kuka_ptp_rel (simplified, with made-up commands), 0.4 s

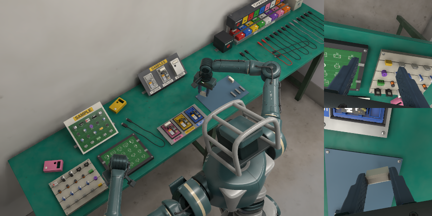R joints 117 46 -118 92 108 -82 109, 497 -265 86, 0 0 -100, 93 36 0, 35. L joints 125 90 -104 129 -91 101 -142, 344 392 132, 22 14 -97, -1 99 14, 60. Torso joints 263. Base. Camera -282 543 1474, 49 -33 -81, -60 -80 -3

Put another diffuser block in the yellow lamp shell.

R: PTP_REL {A1 -2.09, A2 -9.28, A3 4.93, A4 0.79, A5 1.39, A6 -0.43, A7 -18.95}
R: GRIP(32.5)
L: PTP_REL {A1 -0.03, A2 0.06, A3 -0.04, A4 0.05, A5 -0.06, A6 -0.05, A7 -0.01}
